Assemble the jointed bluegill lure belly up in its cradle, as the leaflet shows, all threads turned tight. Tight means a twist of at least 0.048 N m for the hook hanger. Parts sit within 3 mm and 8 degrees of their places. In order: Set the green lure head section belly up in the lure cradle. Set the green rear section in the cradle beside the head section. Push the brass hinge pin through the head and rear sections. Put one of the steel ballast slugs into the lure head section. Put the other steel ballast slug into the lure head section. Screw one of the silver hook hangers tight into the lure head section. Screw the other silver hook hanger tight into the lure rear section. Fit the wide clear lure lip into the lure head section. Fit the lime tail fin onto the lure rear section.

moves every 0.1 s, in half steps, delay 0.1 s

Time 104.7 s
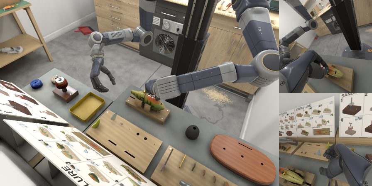C549 R470646391562567459445500416038t515520624i521573625m504573625r487574621l472576610e511631480 L525648375499600505508505400000t515458624i517447625m506455565r490458558l478459552e602584352

L501498504494584500500t500492497i502508497r500499499
L503498503498538499500t500490497i502509497m500500498e458480506
L504498499498508499500r500499499l500499499
L504498499t500489496r500499499
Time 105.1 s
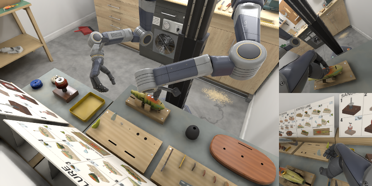C549 R470646391562567459445500416038t515520624i521573625m504573625r487574621l472576610e512631480 L525648375501600502460502409000t515458624i518448625m506455564r490458557l478459552e584578353

hold
Lt501491496
L504498501500496500500t500496499i500504499
L504496501500490500500t500501500i500499500
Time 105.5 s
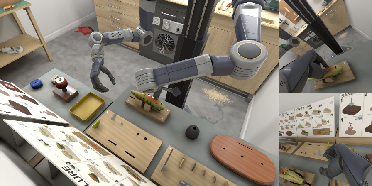C549 R470646391562567459445500416038t515520624i521573625m504573625r487574621l472576610e512631480 L525648375501600501460502408000t515458624i517448625m506455563r490457556l478458551e583577353

L504496501502478501500t500502500i500498500
L502496501502464501500t500502500i500497500
L502496501504440499500t501503500i500496500e557514491
L502496501504412499500t501507500i499493500m500500502r500501502l500501501
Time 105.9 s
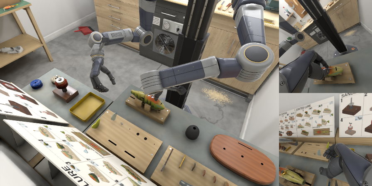C549 R470646391562567459445500416038t515520624i521573625m504573625r487574621l472576610e512631480 L525648375500600503481503402000t514461624i517445625m506455563r490457556l478458551e588579352

L504494499504396501500t501508500i499493500m500503504r500503504l501503503e616524496
L504494499505390504500t500506500i498495500m500501507r500501503l501503504e622518504
L504496499503394503500t500502500i499498500m500500504r500501506l501501505
L504498501501402503500m500500503r500501505l500500504
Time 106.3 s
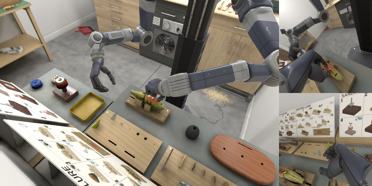C549 R470646391562567459445500416038t515520624i521573625m504573625r487574621l472576610e512631480 L526647374497600505555506417006t515469624i516438625m506457569r490459560l479461554e611583351

L501498503499410502500m500500502r500501505l500501503e569484509
L501498504500422500500m500500502r500501503l500501502
L501500504500434500500m500500502r500500502l500500502e531500509
L501500504500438500500m500500502e526536523
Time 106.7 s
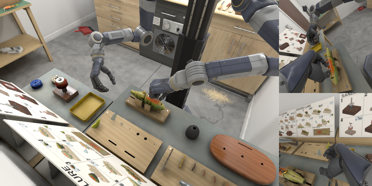C549 R470646391562567459445500416038t515520624i521573625m504573625r487574621l472576610e511631480 L526647374494600502594506466006t515468624i516438625m506457571r490460565l478462558e626580353

L501500504501434498500m500500502
L501502503501430498500m500500502l501500501
L499502502499426497500m500499502
L500502500499414496500
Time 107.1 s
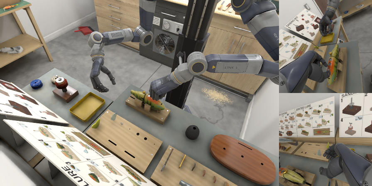C549 R470646391562567459445500416038t515520624i521573625m504573625r487574621l472576610e511631480 L526647375495600500599505515006t515468624i516438625m507457573r490460566l479461560e631592360

L499502497500398494500e438606573
L498504499502390492500
L502506501504390493500e396570560
L505506504502422494500
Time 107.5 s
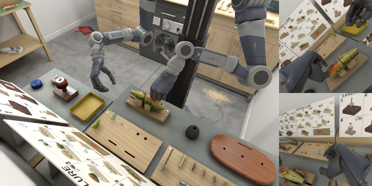C549 R470646391562567459445500416038t515520624i521573625m504573625r487574621l472576610e511631480 L525647375498600500562501579006t515468624i516438625m507456574r490460566l479461560e620614376

L505504504499466496500
L506502502499492497500
hold
L504500501t500499500i500501500
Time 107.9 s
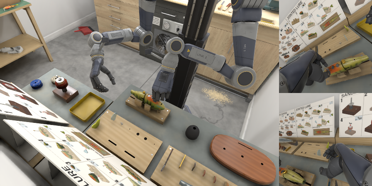C549 R470646391562567459445500416038t515520624i521573625m504573625r487574621l472576610e511631480 L526648375500600500540500592006t515468624i516438625m507456574r490460566l479461560e610619381

Lt500496500i500504500
L500500500500504500500i500504500
L500500500500506500500t500496500i500505500
L501498503500508500500t500496500i501505500
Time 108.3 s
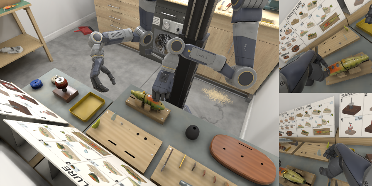C549 R470646391562567459445500416038t515520624i521573625m504573625r487574621l472576610e511631480 L526648374500600500542500591001t515465624i516441625m507456574r490460566l479461560e610619380

L503498503500514500500t500496500i501505500
L504500501500524500500t500496500i501505500
L502500501497552501500t499496500i500505500e551474472
L500498500497588503500t499496500
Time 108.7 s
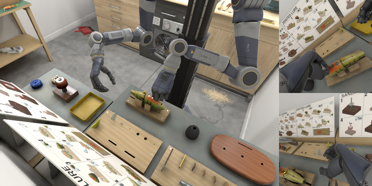C549 R470646391562567459445500416038t515520624i521573625m504573625r487574621l472576610e511631480 L526648375500600500556500583000t515461624i517446626m507456574r490460566l479461560e613618379

L504498501496604505500t500497499i500504498e587418435
L505500504498602508500t501493497i501508497m500500498r500500498l500500498
L503498503500592506500t502488495i502510496m500500497r500500497
L501498503501576504500i502510496m500500497l501500497
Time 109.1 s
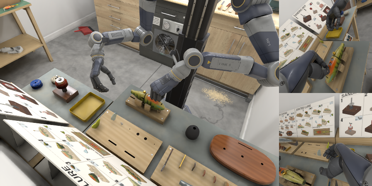C549 R470646391562567459445500416038t515520624i521573625m504573625r487574621l472576610e511631480 L526648375496600498597504524000t515460624i517449625m507456573r490460565l479461559e629603366

L501496503501564503500t501489496m500500497r500500497l501499497
L503496503503560503500t501489496i501508496m500500497r500500497
L502498501501560503500i501507497m500500497r500500497l500500498
L501496498499560502500i501507497m500500497r500500497l500500498e476488488
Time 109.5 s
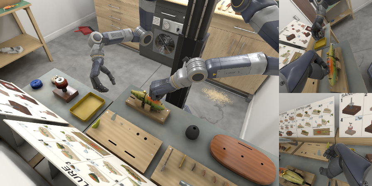C549 R470646391562567459445500416038t515520624i521573625m504573625r487574621l472576610e511631480 L526648375494600501597506476000t515461624i517450625m507456570r490460561l479460556e628581354

L500496500501560503500e479540508
L501498504502564501500i501506497m500500497r500499497l500499498
L501498503500582500500
L499498502498602499500i501506497m500500497l500499498
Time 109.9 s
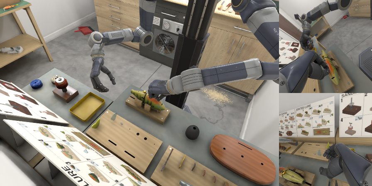C549 R470646391562567459445500416038t515520624i521573625m504573625r487574621l472576610e511631480 L526648375495600504575506434000t515461624i517451625m507456566r491459558l479460553e623584353

L497498503496612499500i501506497m500500497r499499498e377482485
L496498505494614498500
L499498504494614498500e370472506
L503498505494608500500m500499499r500498499l500499499e381462511
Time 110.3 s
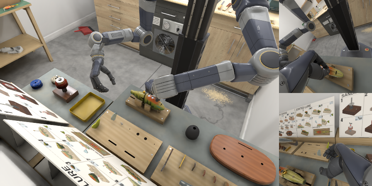C549 R470646391562567459445500416038t515520624i521573625m504573625r487574621l472576610e511631480 L525648375499600504501504400000t515461624i517451625m507456563r490459556l478459552e599582351

L503498503496570501500
L502498501496526499500
hold
hold
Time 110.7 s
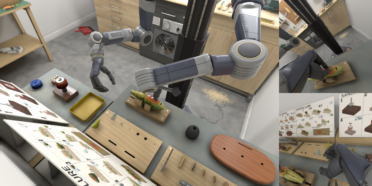C549 R470646391562567459445500416038t515520624i521573625m504573625r487574621l472576610e512631480 L525648375501600502460502408000t517462624i517451625m507455562r490457556l478458551e583577353

L504498499500500500500
hold
hold
hold
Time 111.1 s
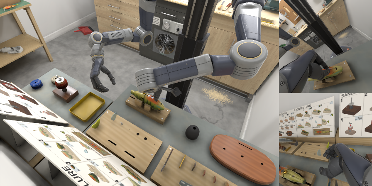C549 R470646391562567459445500416038t515520624i521573625m504573625r487574621l472576610e512631480 L525648375501600502460502408000t517462624i517451625m507455562r490457556l478458551e583577353

L503498503500492500500t500490496i501504498
L501496503500482500500t500496499i500502500
L502494501502466501500t500501500i500499500e528502492
L503494499504448501500t500502500i500498501
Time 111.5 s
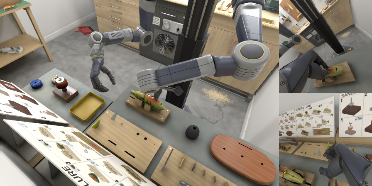C549 R470646391562567459445500416038t515520624i521573625m504573625r487574621l472576610e512631480 L525648375501600502469502405000t516462624i517450625m507455562r490457556l478458551e585578352

L504496499504422501500t500504500i499498501e581516487
L504496499506400502500t500504500i499497501
L504494499506388502500t500509500i498488500m500501505r500501502l500501501e623520501
L504494501504388501500i499489500m500502507r500502506l501502505
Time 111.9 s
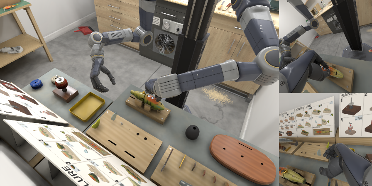C549 R470646391562567459445500416038t515520624i521573625m504573625r487574621l472576610e512631480 L525647375498600505532505405000t516466625i516447626m507455562r490457556l478458551e602581350

L503496503503402503500t499504500i499490500r500502504l500502504e595498511
L501498503501416503500t499498500i500498500m500500503r500501507l501502506
L499500502498424499500t499496500m500500502r500501505
L501500504500432500500i500502499m500500502r500501505l501500504e529476501
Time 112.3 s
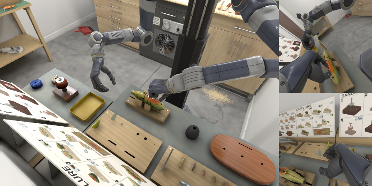C549 R470646391562567459445500416038t515520624i521573625m504573625r487574621l472576610e511631480 L526647374495600503586506449009t515471625i515437626m507457569r490459562l478461557e623580352

L503498505500440500500m500500502r500500502l500500502e526508510
L503500505500442500500m500500502r500500501
L501500504501440498500m500500502
R501498503 L499502502499432497500m500500502
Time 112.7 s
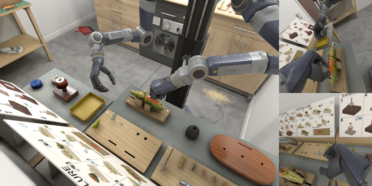C549 R470646391562567459445500416038t515520624i521573625m504573625r487574621l472576610e511631480 L526647375494600501600506492006t515468625i515438625m507457572r490460566l479461559e629581354

L498502499499422496500m499500502
L498502499499412496500
L498502499502400494500
L500504500502390494500
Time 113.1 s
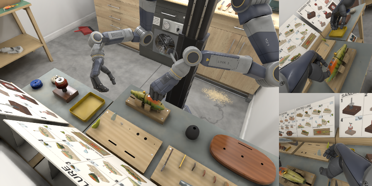C549 R470646391562567459445500416038t515520624i521573625m504573625r487574621l472576610e511631480 L525647375497600499581503559006t515468625i515438625m506457574r490460566l478461559e624609370

L502506501502386494500e391570561
L503504503501402496500
L505502504499446496500
hold
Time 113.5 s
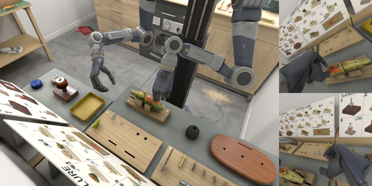C549 R470646391562567459445500416038t515520624i521573625m504573625r487574621l472576610e511631480 L525648375500600500527500596006t515468625i515438625m506457574r490460566l478461559e606619380

hold
hold
L502500501500502500500t500494500i500504500
hold
